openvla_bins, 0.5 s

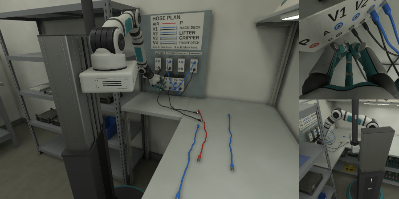R 112 -100 1399, 65 58 49, -14 72 -68, 10, tips 0 -13 147, 12 -4 146, 8 10 146, -8 11 146, -12 -4 146. Base. Camera 530, -2 -93 -37

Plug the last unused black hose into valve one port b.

130 127 132 129 128 129 0 128 128 128 128 128 128 127 128 129 128 128 128 128 128 128 128 128 128
